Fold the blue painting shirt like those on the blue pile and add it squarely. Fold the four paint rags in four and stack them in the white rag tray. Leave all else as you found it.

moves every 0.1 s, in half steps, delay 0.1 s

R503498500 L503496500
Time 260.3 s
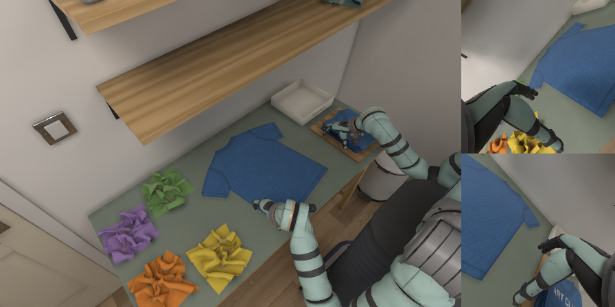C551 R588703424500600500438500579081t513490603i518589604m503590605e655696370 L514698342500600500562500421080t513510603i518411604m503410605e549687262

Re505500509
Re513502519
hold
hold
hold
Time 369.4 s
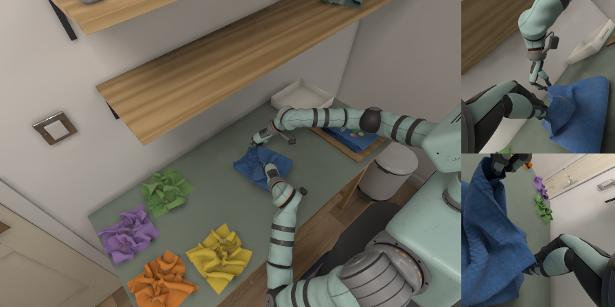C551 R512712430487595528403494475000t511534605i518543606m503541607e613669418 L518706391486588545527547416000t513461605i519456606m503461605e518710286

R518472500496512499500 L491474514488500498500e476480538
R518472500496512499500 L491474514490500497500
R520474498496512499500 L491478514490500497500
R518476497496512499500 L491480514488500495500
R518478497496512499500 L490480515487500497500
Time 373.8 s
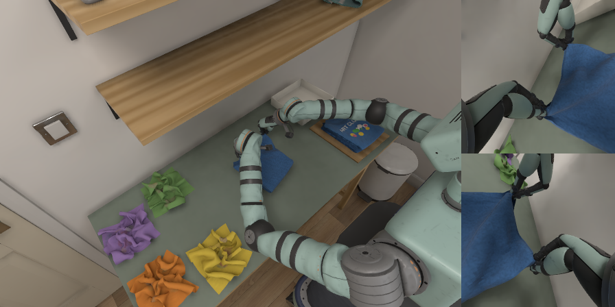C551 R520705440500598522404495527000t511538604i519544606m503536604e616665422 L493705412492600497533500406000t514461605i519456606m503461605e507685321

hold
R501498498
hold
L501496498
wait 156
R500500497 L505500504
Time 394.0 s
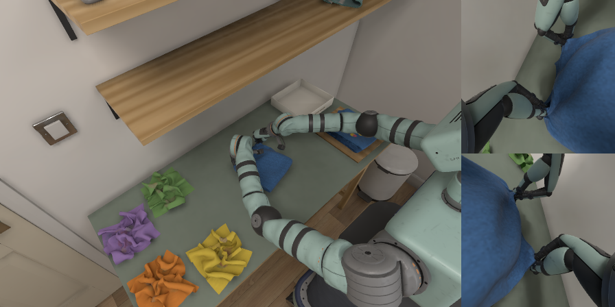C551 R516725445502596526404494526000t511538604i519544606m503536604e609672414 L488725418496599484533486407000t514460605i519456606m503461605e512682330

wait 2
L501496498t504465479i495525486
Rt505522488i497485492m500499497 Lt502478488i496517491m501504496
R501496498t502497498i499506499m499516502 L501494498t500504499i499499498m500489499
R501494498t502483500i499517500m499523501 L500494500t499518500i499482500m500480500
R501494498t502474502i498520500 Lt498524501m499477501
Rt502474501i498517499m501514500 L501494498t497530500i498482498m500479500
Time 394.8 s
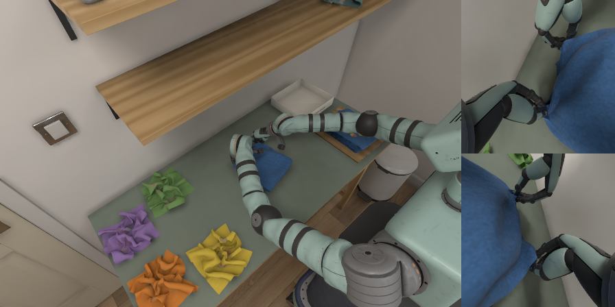C551 R515725445502596526404495526017t513527604i519558606m502556605e609672414 L488725418496599484533486407015t514472604i519443606m503445605e512681331

R501494498t500487500i499507499m501508500 L501494498t499515500i498492499m500490500
Rt500496500i499501500 Lt500505500i499497500m500498500
L501494498i500501500
R501496498 L500494500
R500494500 Li500501500
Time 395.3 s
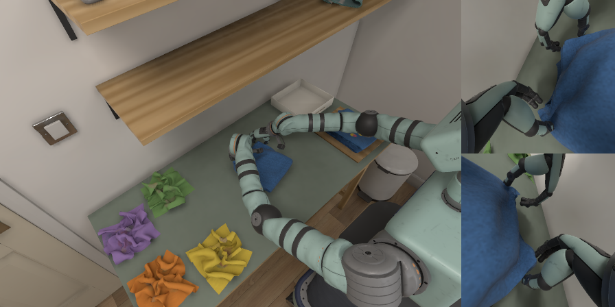C551 R515725445502596526404495526037t513514605i518564606m503564605e609672414 L487724418496599484533486407037t513485605i518436605m503436605e512681331

L501496498
hold
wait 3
R503490497 L501490498
R501486498 L501484498
R502480501 L498480499
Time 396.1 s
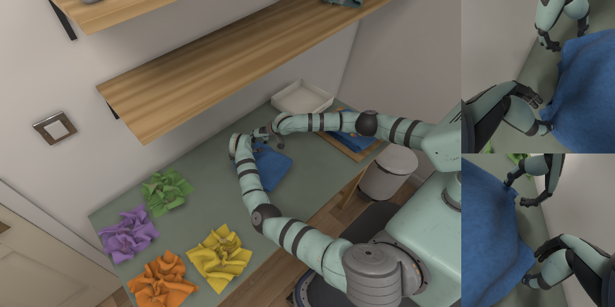C551 R515724445502596526404494526037t513514605i518564606m503564605e608671414 L487723419496599484533486407036t513485605i518436605m503436605e512680332

R502474501 L497474500
R500470500 L499470502
R500468500 L499468502
R500468500 L500468500
R500472497 L498472499
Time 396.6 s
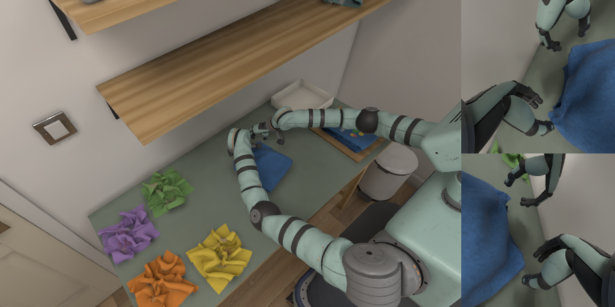C551 R514717446502596526404494526037t513514605i518564606m503564605e608668415 L486717419496599484533486407036t513485605i518436605m503436605e511677333

R501478498 L498478499
R501484498 L500482500
R501490498
hold
L503496497
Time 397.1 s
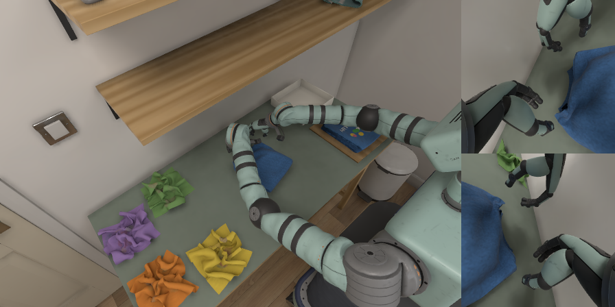C551 R514713446502596526404494526037t513514605i518564606m503564605e608667416 L486713420496599484533486407036t513485605i518436605m503436605e511676334

hold
R504496495 L504496495
R509492492497498500500 L509492489501500498500
R516488484496494499500 L518488481503502497500
R526484475494492500500e529498519 L527484473505504497500
R533480467492488501500 L537482466508504496500
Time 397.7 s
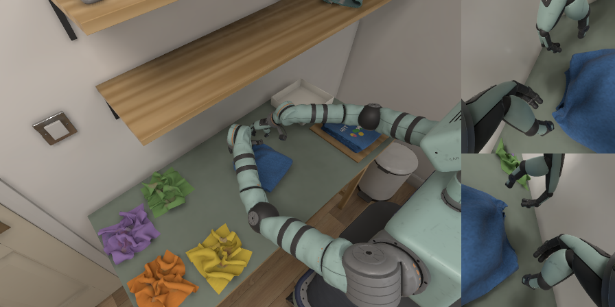C551 R517712443501597524403495523037t513514605i518564606m503564605e613667419 L489711417497599486531488406036t513485605i518436605m503436605e509680329

R536480463489486501500 L542482459508506496500
R541482461489484501500 L544484456509506495500
R542488459489486501500 L547488456509506495500
R542494459489488501500 L547492456509506495500
R542496459489492501500 L547496456508504496500
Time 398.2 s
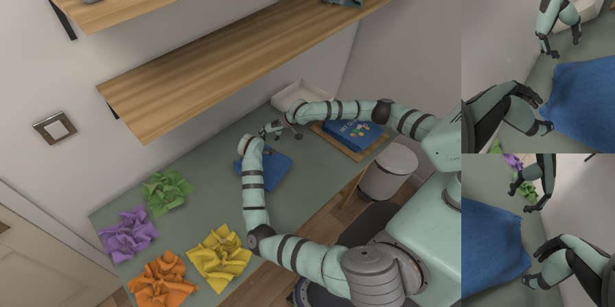C551 R527709433497599515401496510037t513514605i518564606m503564605e625668424 L501708406500600496526497404036t513485605i518436605m503436605e508691316

R543500458490498502500 L547500456506502500500
R543504458492500501500 L549504457504502501500
R543506461492500501500 L550506459504500501500
R543508461492500504500 L550508459506500500500
R541510461492498504500 L548512459506500500500
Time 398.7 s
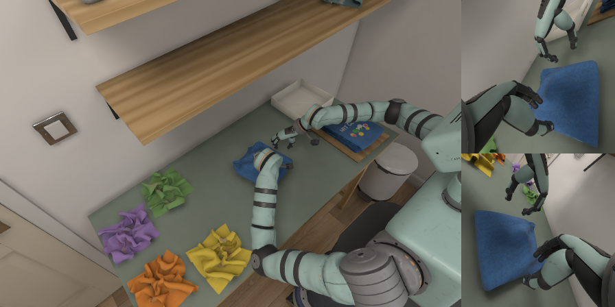C551 R539710422495600507401494510037t513514605i518564606m503564605e638672426 L515710395499600503525503403036t513485605i518436605m503436605e511700306

R538512464492498501500 L545514462504500501500
R535514467493500502500 L538514467504500501500
R529514475494500500500 L530512473
R518510481 L524510481503500500500
R509504489497500500500 L512504489
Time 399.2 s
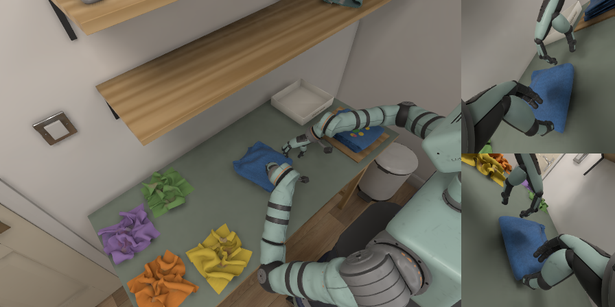C551 R547714414494600501401493509037t513514605i518564606m503564605e646675426 L524714387498600507525507404036t513485605i518436605m503436605e515706298

hold
R501496498
hold
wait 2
R500498497 L500498500
hold
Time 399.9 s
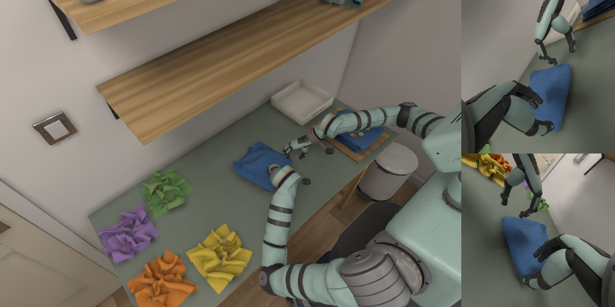C551 R548715414493600500401493510037t513514605i518564606m503564605e646676426 L525714387498600507525507404036t513485605i518436605m503436605e515706298

hold
L501498498
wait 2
R500498500502502501500t500502500i500499500m500499500 L500496497500502500500t500499500i500502500m500502500
R498498499502504501500t500511498i500493499m500496499 L500496497500506500500t500490498i500506499m500503499
R498498496500506500500t500503500i500497500m500497500 L498498499502508501500t500497500i500502500m500502500
R500498497499508502500t500507499i500495499m500497499 L497500497502508501500t500493499i500505500m500503500
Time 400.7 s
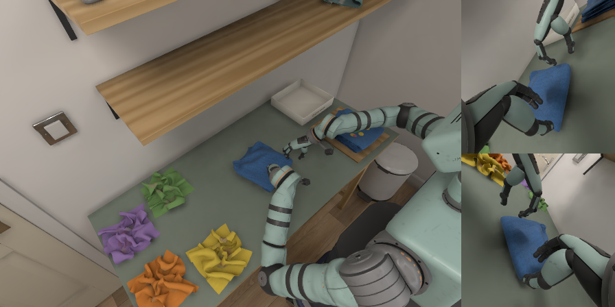C551 R547715414493600501401493512029t513520604i518560605m503562605e646676426 L524715387499600507523507403029t513481604i518440605m503438605e514706297

R498500499500508503500t501517495i500489497m501494498 L497500497503510500500t501483495i499512497m500507498
R497500497502510501500t500503500i500497500m500499500 L497500497503510500500t500498500i500501500m500501500
R498502496502510501500t499494501i500504501 L497502497503512500500t500506502i500496501
R498504496500510503500i500507502 L497502497503512500500t499511503
R498504499500510503500 L498504499502512501500
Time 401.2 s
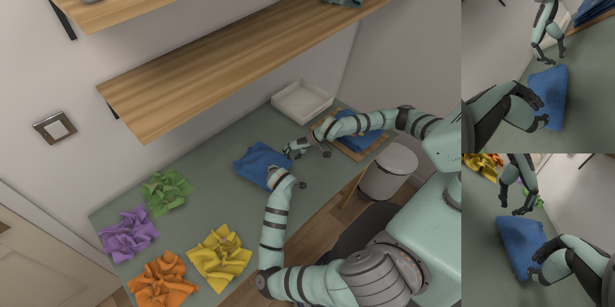C551 R547716414491600502403491520022t513523604i518557605m503559605e645679424 L523716387499600509513509401023t513477604i517442605m503441605e512705294

R498506499503510503500 L498506499502512501500t500502500
R500508497503510503500 L498506499503512500500
R500508497500510503500 L498506499503510500500
R500508497500510503500 L500508497503510500500
R500508497500510503500 L500508497503512500500
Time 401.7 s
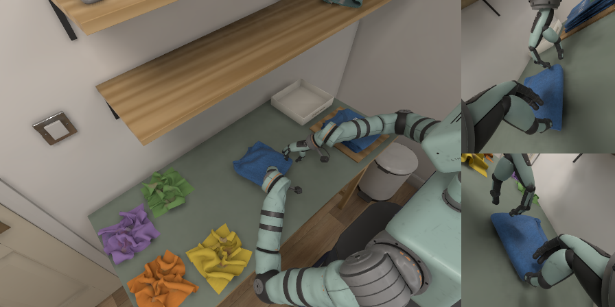C551 R546719414489599503405488530028t512519604i518560606m503560605e645683422 L523718387500599511502511401028t513481605i518440606m503440605e511704291

R501510498502510501500 L500508497503512500500
R501510498502510501500 L498510499502512501500
R500510497500510503500 L498512499502512501500
R501512498500510503500 L501512498501510498500
R501518498 L501516498501506498500
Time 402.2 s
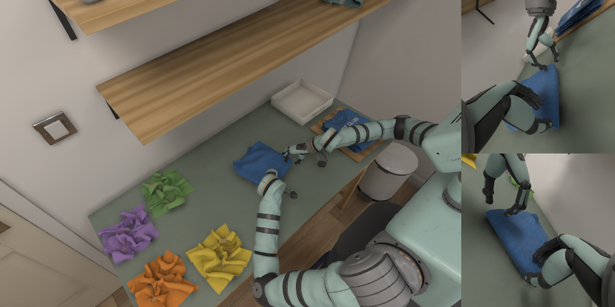C551 R546722414487599505409486539028t512519604i518560606m503560605e645687419 L522722387501599513490513401028t513481605i518440606m503440605e510704289

R501522498 L501522498
R501524498 L501526498
R501524498 L501526498
R501520498 L503522497
R501512498 L501514498
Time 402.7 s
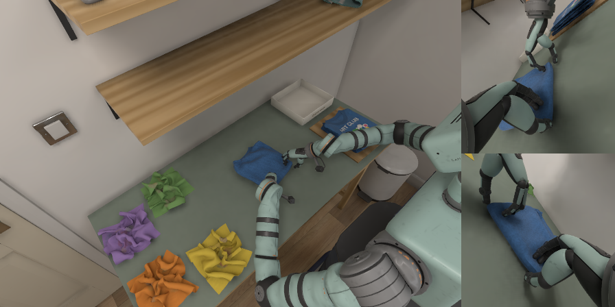C551 R546729414487599505409486540028t512519604i518560606m503560605e645690417 L522729387502599514489514402028t513481605i518440606m503440605e513706287

R501506498 L501506498
hold
Rm501500501 Li500501500
Lm500501501
hold
Rt501502501i500496500m500499501 Lt500497500i500504500m500502501
R500504500500500500500t501504501i500494500m500496501 L502502501500502500500t500495500i500506500m500505500
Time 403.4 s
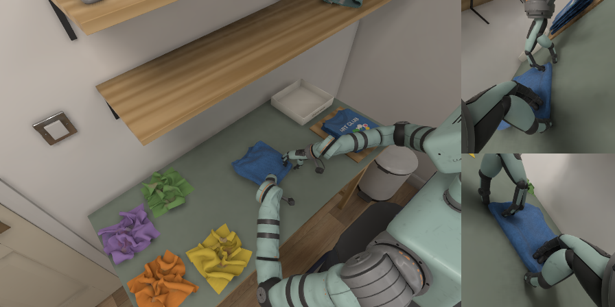C551 R545730414487599506410485540027t512519604i518559606m504559605e645691417 L522730387502599514489514402027t513480605i517440606m503440605e513706287

R500504500502500504500t500505500e502500501 L502504501503502500500t500495500i500506500m500506500
R500504500503500505500t500506500i500493500m500496501 L502504501506500500500t500495500i500507500m500506500
R500504500503500505500t500505499i500493499m500495500 L501504498508500499500t500495500i500508500m500506500
R501504498502500507500t500505500i500492499m500495500 L501504498508500499500t500495500i500508499m500500499
R501504498504500508500t500505500i500492499m500495500 L501504498510500498500t500495500i500506499
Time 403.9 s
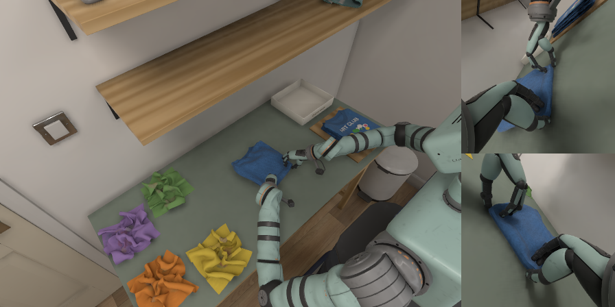C551 R545730414481598509411479539015t513526605i518553606m504554605e647692416 L522730388502598521488521403016t513474605i517446607m503445606e514707285

R501504498504500508500m499500500 L501504498510500498500t500494500i500504499
R504504498504500508500t500506499i500493499 L500502497508500499500t500494500
Rt500507499i500498499 L500502500t500493500
Rt500507499 Lt500493499m500499500
R500504500m501500500 Lt500493499
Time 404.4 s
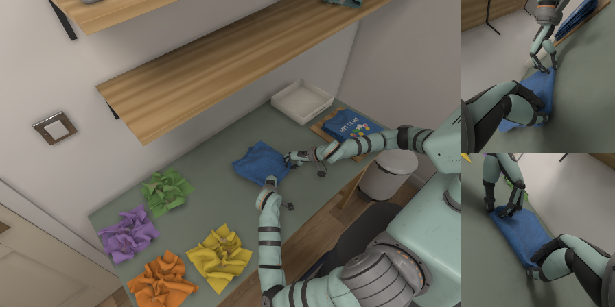C551 R545730414475596511412472539011t513529605i518551606m503555605e649694415 L522730388503596527488528405009t512467605i517447606m503444605e516709282

Rt500507499 Lt500493499
Rt500509497i499493498m500497499 Lt500494499
Rt502521491i499484494m500492497 Lt501492498i500508498m500502500
Rt504532482i498476489m500488495 Lt503480491i499517494m501506499
Rt504532481i498475488m501488495 Lt505470482i499525489m501511496
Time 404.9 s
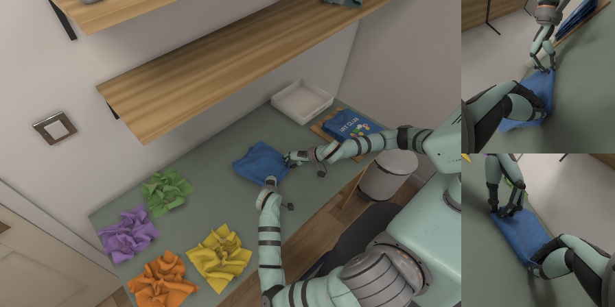C551 R545730414475596511412472539003t514535604i518549606m503553604e649694415 L522730388503596527488528405002t512461604i517449606m503444605e516709282

Lt505468479i499526487m501511496
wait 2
Rm500489496
hold
Ri498475487
R502502501
R500496503498500499500 L500494500
R499486504498500496500 L497486503497500500500
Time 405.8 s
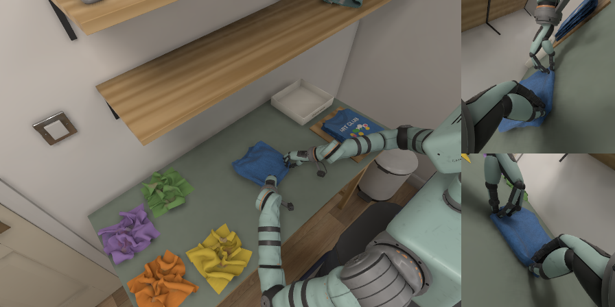C551 R544729414475596511412473539002t514535604i518549606m504551604e649694415 L522730388503596527488527405000t512459604i518449606m504447604e515708283

R496476505498500496500t504531481 L496478505494500500500
R495468506498500496500 L496470505
R496462505497500495500 L496464505496500502500
R496458502497500495500 L496462505494500500500
R497456500497500495500 L499464502494500500500
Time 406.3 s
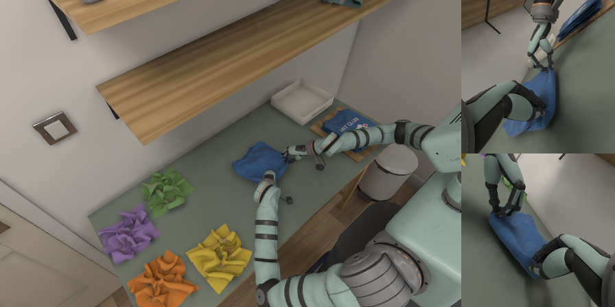C551 R543721415479597509411478539001t514535604i517549606m504550604e646689419 L521722389503597523488523403000t512459603i518449606m504447604e511705287

R500456500500500494500 L499462502496500502500
R501458498498500496500 L500462500
R501464498 L501468498501500498500
R501478498 L501482498
R501492498501500498500
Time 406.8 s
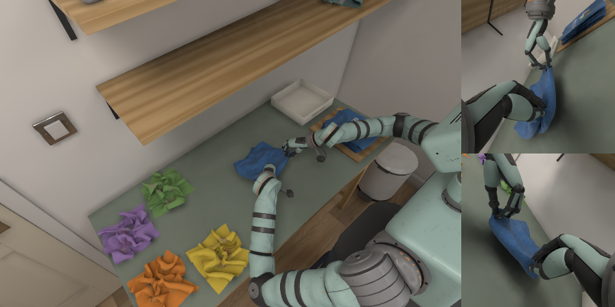C551 R543712415482598507410481540001t514535604i517549606m504550604e643684422 L520715390503598522488522403000t512459603i518449606m504447604e507701289

hold
hold
hold
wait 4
R501478498498500499500 L503480497
R503460497497500497500 L503462497502500501500
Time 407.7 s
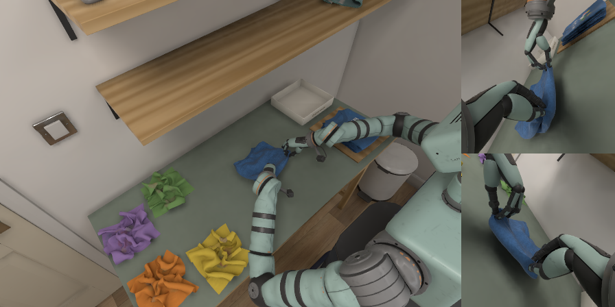C551 R543711415483598507410482540001t514535604i517549606m504550604e643683422 L521713389503598522488522403000t512459603i518449606m504447604e507701290

R503452497498500496500 L503456497503500500500
R505452497498500496500 L503458497503500500500e492490509
R505454497498500496500 L503458497503500500500
R504454495t504532481 L503458497503500500500
R505454494500500497500 L504460495503500500500
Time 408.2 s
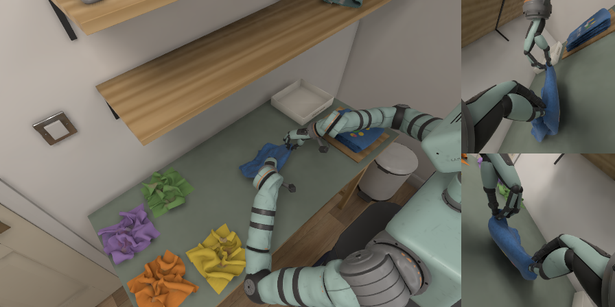C551 R544699415486599506409485540001t514535604i517549606m504550604e640675425 L521702389503597524489524404000t512459603i518449606m504447604e504697292

R508454494500498497500 L504460495503500500500
R514452493 L505460497
R516450490500496500500 L507460495
R520450488500496500500 L511458493500498500500
R523450488 L512458492
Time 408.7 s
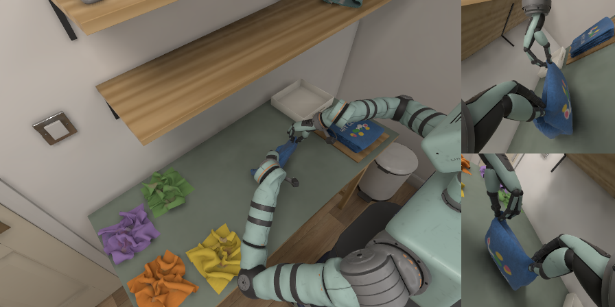C551 R547686413487599505408486537001t514536604i517549606m504550604e640667429 L522692388503597526489526404000t512459603i518449606m504447604e500692294

R523452491500498500500 L516458490e491484516
R522458492500496500500 L519458490
R521464494500496500500m500490495 L519460490500498500500
R518470497498496499500 L520462488
R516476500500494500500 L522462490
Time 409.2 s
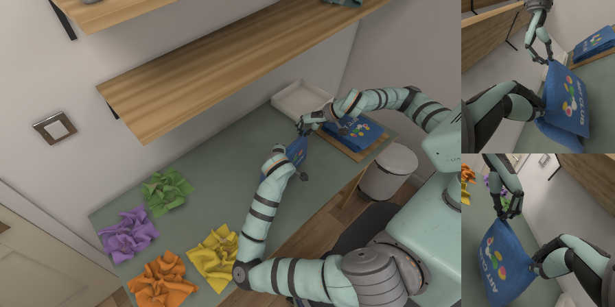C551 R553676411487599505407486535001t514536604i517549606m504550604e644660431 L527681386502597526490526404000t511459603i518449606m504447604e496686298

R512480502501490498500 L523466488500498500500
R510482506503488497500 L523470488
R510484506503488497500 L523474491
R510488506501488498500 L523480491500498500500
R510490506503488500500 L523486491500494500500
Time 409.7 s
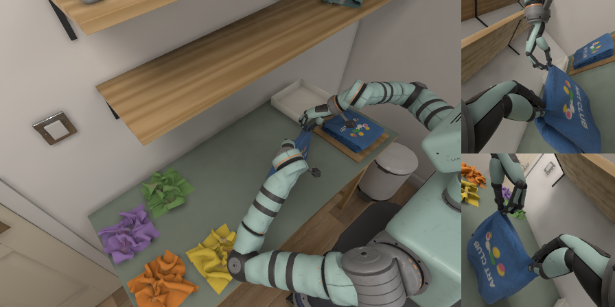C551 R555672413488599505404487524001t514536604i517549606m503549604e647658432 L533674384502597526492526404000t511459603i518449606m504447604e494680302

R512490505504486498500 L528486492500492500500
R512490505503486497500 L529488493500492500500
R512492507503486497500 L532488496500492500500
R512492507503488497500 L535488496500492500500e507490532
R510492506501488498500 L538490495500492500500
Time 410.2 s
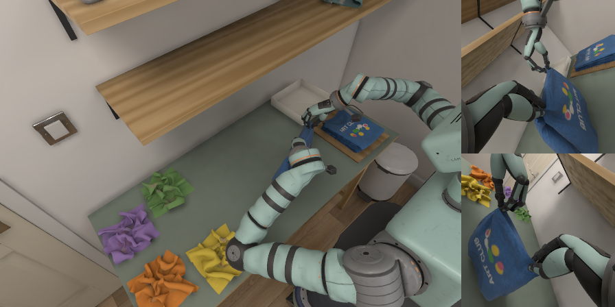C551 R558670415490599506401489511001t515536604i517549606m503549604e651657432 L541671383500597526500526403000t511459603i518449606m504447604e494676309

R510492506503486500500 L537490497500492500500
R512494507504486498500 L538490498500492500500
R513494506503488497500 L540492499500492500500
R512494505503488497500 L540492499500492500500
R510494506503486497500 L540492499500492500500
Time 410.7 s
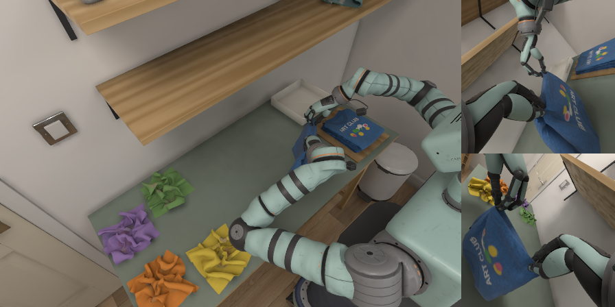C551 R561669418491599508400491499001t515536604i517549606m503549604e654657432 L552670383498597526508526404000t511459603i518449606m504447604e496669320

R510494506503486497500 L540492502500492500500
R510494506503488500500 L539492504498492499500
R510496506503488500500i499475487 L539494504498492499500
R510496503503486497500 L537494505500492500500e525480539
R510496503503486497500 L535494505500492500500e527482536
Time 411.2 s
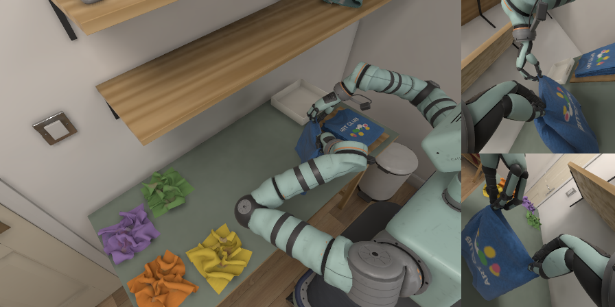C551 R564669420491599509401493485001t515536604i517549606m503549604e656657432 L562669385496597525515525405000t511459603i518450606m504447604e502661332

R509496505503488500500 L532496506500492500500
R509498505503488500500 L532496509500492500500
R510498503504486498500 L532496509500492500500
R510496503504486498500 L532498509500492500500
R509496505503486500500 L532498509501494498500
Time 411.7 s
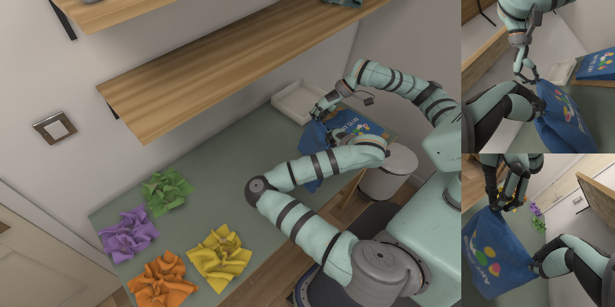C551 R566669422491599511404494473000t516536604i517549606m503548604e658657431 L571669389494597524523525406000t511459603i518450606m504447604e509653341

R510498506501488498500 L532496509501494498500
R509498505503488497500 L532496509500492500500
R509496505504486498500 L531496510500492500500
R509496505503486500500 L531496510500492500500e529462522
R509498505503486500500 L532498511500494500500e530462520
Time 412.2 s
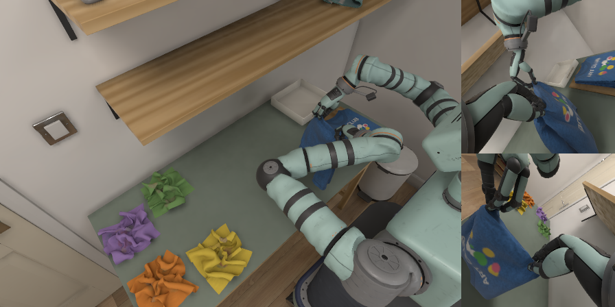C551 R569669424491599511408496460000t516536604i517549606m503548604e659657431 L580669392492597524530525408000t511459603i518450606m504447604e518644348

R509498505504488498500 L532498511501494498500e531478519
R509498505504488498500 L531496513501492498500e534488518
R507498504501486498500 L531496513500492500500
R509498505501486498500 L531498513500494500500e537478515
R509498505504488498500 L530498514502494501500e537468512
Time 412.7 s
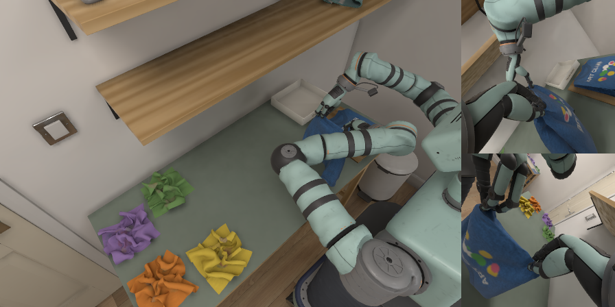C551 R572669427490599512414498449000t516536604i517549606m503548604e659658431 L588670397490597523536525410000t511459603i518450606m504447604e528637353

R507498504504488498500 L528496513503494500500e532464509
R506498502503490500500i499474487 L525498511501494498500e529466506
R504498501501492498500 L518498510
R503496503501494498500 L513496506500498500500
R500496500 L506496502500498500500
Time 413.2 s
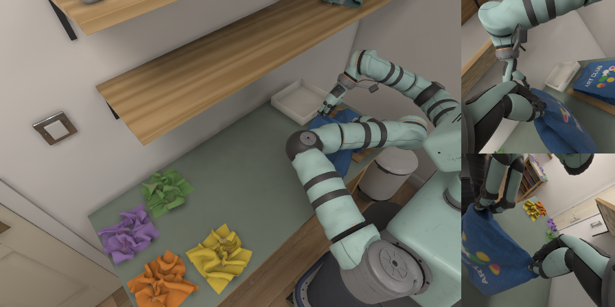C551 R573670428490599514419500441000t517536604i517549606m504548604e659658431 L594670401489597523540526412000t511458603i518450606m504447604e536629356

hold
hold
hold
hold
hold
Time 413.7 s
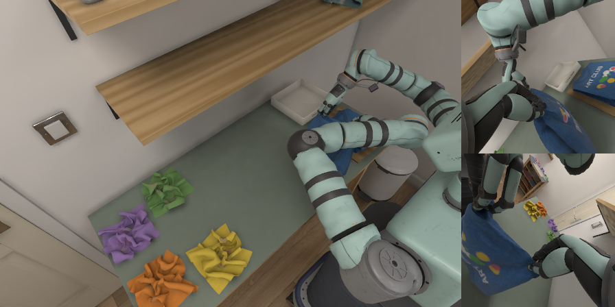C551 R573670428490599514419500441000t517536604i517549606m504548604e659657431 L594670402489597523541526412000t511458603i518450606m504447604e536629356

L500496494
hold
hold
hold
hold
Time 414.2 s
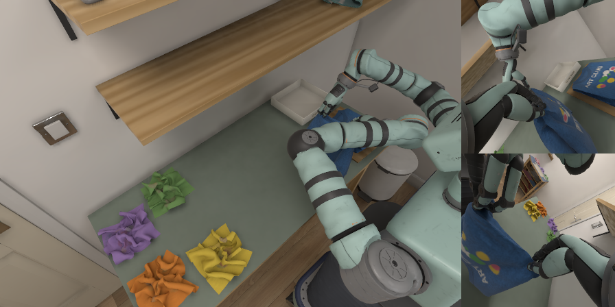C551 R573670428490599514419500441000t517536604i517549606m504548603e659658431 L594670401489597523541526412000t511458603i518450606m504447604e536629356

hold
hold
hold
hold
hold
hold
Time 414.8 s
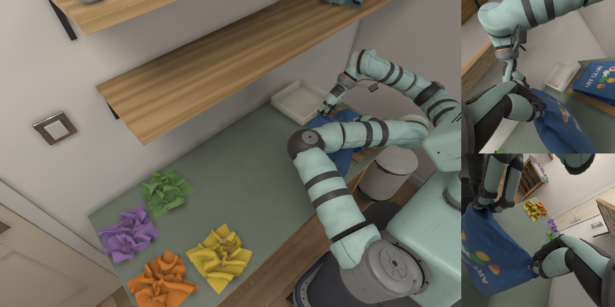C551 R573670428490599514419500441000t517536604i517549606m504548603e659658431 L594670401489597523541526412000t511458603i518450606m504447604e536629356

hold
hold
hold
R497496495 L497498495500496500500
R492498494502498501500 L492498494498494499500
R488498493 L488496493497490497500
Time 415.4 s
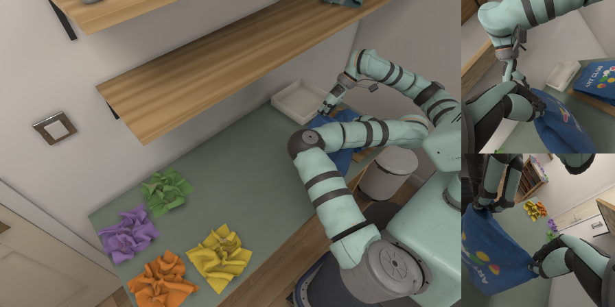C551 R573670428490599514419500441000t517536604i517549606m504548603e659658431 L594670401489597523543525413000t511458603i518450606m504447604e536628355

R485496490502498501500 L484496491498486496500e500474494
R481496489503498503500 L481496489498484496500e498460490
R479496488503496503500 L480496486495484496500e496460489
R479496488t501532480 L479494488495484496500e499462489
R478496489502498501500 L481496489495482496500e501466490
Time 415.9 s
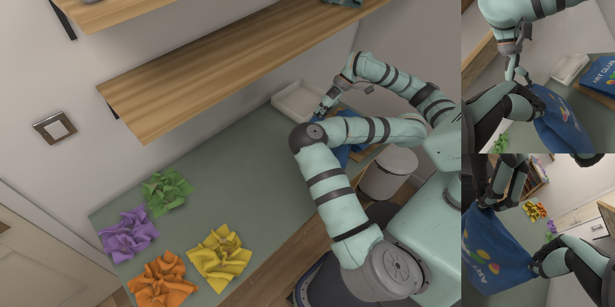C551 R568670426488598515421500439000t517536604i517549606m504548603e654659431 L589670399490598518555521419000t511458603i518450606m504447604e536618353

R478496489503498503500 L481496489495482496500e501472490
R479496488503496503500 L481496489497482497500
R479498488 L478496489498482496500
R481496489503498503500 L478494489497484495500
R479496488503496503500 L479496488495484496500e498480490
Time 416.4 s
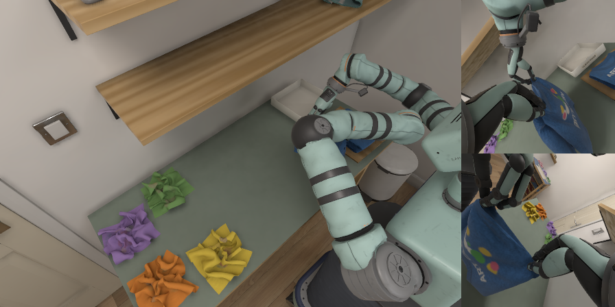C551 R562670424486598516422500437000t517536604i517549606m504548603e649659431 L583670397491599514569516429000t511458603i518450606m504447604e535611350

R479496488 L481498489495482496500e506468487
R481496489502498501500 L481496489495482496500e507466485
R481498489503498503500 L481496489495482496500e506466484
R478496489503496503500 L478496489495482496500e506468484
R478496489503496503500 L478496489497482497500e506470484
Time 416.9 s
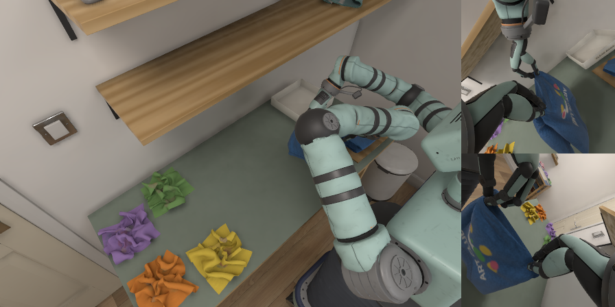C551 R556670421484597518424500435000t517536604i517549606m504548603e643660431 L578670394493599508580510441000t511458603i518450606m504447604e537601346

R479496490 L479496488497484497500e509470484
R481498489502498501500 L481496489495484496500e509472484
R479498488503496503500 L479496488497482495500t507471481e509474484
R479496488 L479496488497482495500m500509496e509476484
R479496488503498503500 L479496488495482496500e512478486
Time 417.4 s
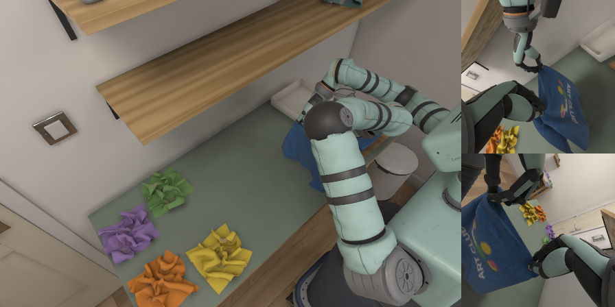C551 R551670419482596519426499432000t517536604i517549606m504548603e637660430 L572670392496600504589505455000t510458603i518453605m504446604e540593341

R479496490503498503500 L481496489495484496500i498520489e510480488
R482496490502496501500 L482496490497484497500e509484489
R484498491 L482496490497486497500e505490491
R485498493502498501500 L486496491497490497500e504492493
R490496494 L491496492498492499500e504492495
